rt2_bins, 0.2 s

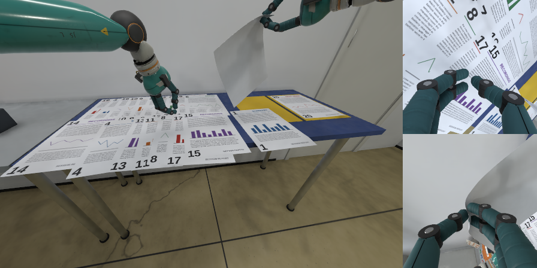R 723 -198 1099, 74 65 -17, -12 -12 -99, 0, tips 0 -9 147, 12 4 148, -12 5 148. L 644 102 845, 35 -24 -90, 77 -48 43, 3, tips 0 10 145, 12 -10 147, -12 -10 146. Base. Head 0 35. Camera 196 0 1043, 82 0 -57, 0 -100 0

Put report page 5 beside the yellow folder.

0 113 116 101 125 132 128 255 128 128 128 128 128 128 128 128 128 128 128 128 128 128 128 248 128 128 128 128 128 128 128 128 128 128 128 128 128 128
